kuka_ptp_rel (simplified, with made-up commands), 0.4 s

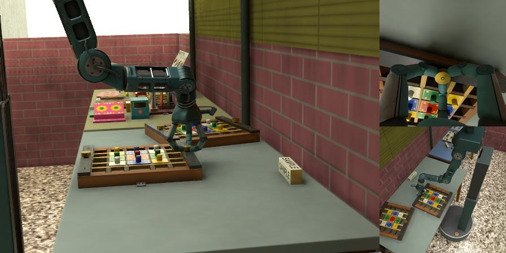R joints -5 9 76 39 -72 105, 446 99 45, -1 0 -100, -30 -95 0, 22, tips 0 -19 135, 17 10 136, -17 10 135. Torso joints 828. Base. Camera 117 -1516 438, 20 96 -19, 98 -21 -3

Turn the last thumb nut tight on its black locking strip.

PTP_REL {A1 -0.96, A2 -1.52, A3 2.11, A4 -2.30, A5 4.45, A6 7.28}
GRIP(7.3)
